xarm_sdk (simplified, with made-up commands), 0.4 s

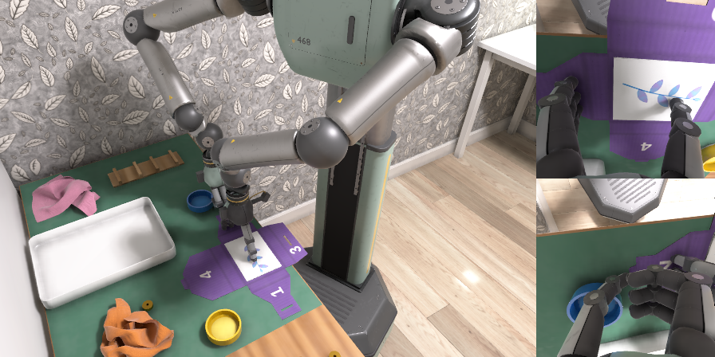R 268 -256 784, 6 12 -99, 44 89 13, 0, tips 0 0 145, 23 11 108, 0 12 109, -23 11 108. L 345 -116 779, 3 3 -100, 45 89 4, 126, tips 0 76 145, 23 -74 147, 0 -74 146, -23 -74 146. Base. Camera 982 449 1705, -62 -45 -64, -58 82 -2
right.set_servo_cartesian([268.3, -255.8, 784.0, 172.3, 0.2, 153.8])
right.set_gripper_position(0)
right.move_thumb(0.0, 0.1, 145.1)
right.move_index(23.0, 11.3, 108.2)
right.move_middle(0.0, 11.7, 108.6)
right.move_ring(-23.0, 11.0, 108.1)
left.set_servo_cartesian([344.5, -116.2, 779.5, 177.5, 0.8, 153.0])
left.set_gripper_position(850)
left.move_thumb(0.0, 75.7, 144.9)
left.move_index(23.0, -74.3, 146.6)
left.move_middle(0.0, -73.5, 146.4)
left.move_ring(-23.0, -73.8, 146.5)
base.move(0.0, 0.0, 0.0)

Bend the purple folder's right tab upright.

right.set_servo_cartesian([270.5, -251.5, 777.2, 172.3, 0.1, 153.8])
right.move_thumb(0.0, -0.2, 145.4)
right.move_index(23.0, 10.9, 108.7)
right.move_middle(0.0, 12.0, 108.6)
right.move_ring(-23.0, 11.0, 108.4)
left.set_servo_cartesian([344.9, -111.8, 772.6, 174.9, 1.0, 152.9])
left.move_index(23.0, -62.4, 149.6)
left.move_middle(0.0, -70.4, 148.4)
left.move_ring(-23.0, -74.0, 146.1)
base.move(-0.1, -0.1, 0.0)
